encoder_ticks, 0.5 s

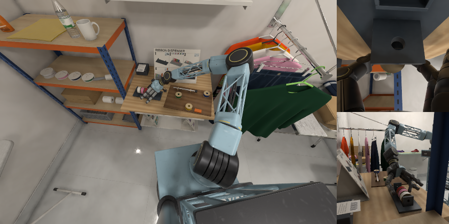R joints 37 73 59 103 -31 14 -142, 775 245 46, 23 71 -67, -94 35 5, 71, tips 0 -48 176, 30 116 165, 0 46 178, -30 113 166. Torso joints 507. Base. Camera 9 191 845, 53 -10 -84, -18 -98 0
2468,2875,2722,3223,1696,2213,433,71,0,-48,176,30,116,165,0,46,178,-30,113,166,507,0,0,2048

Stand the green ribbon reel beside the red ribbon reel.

2468,2779,2726,3222,1746,2290,518,72,0,-49,176,30,123,159,0,48,178,-30,124,157,507,0,0,2048
